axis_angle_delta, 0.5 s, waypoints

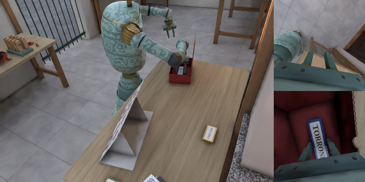R 414 -132 22, -6 -20 -98, -96 28 1, 48. L 397 244 142, 17 0 -99, 97 -18 16, 34. Base. Camera 141 -1460 978, -5 76 -64, 99 -2 -10

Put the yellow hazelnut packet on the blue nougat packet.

right position: 0.0 -0.1 1.2; gripper: 5.6
left position: 0.0 0.0 0.0
base: 0.0 0.0 0.0
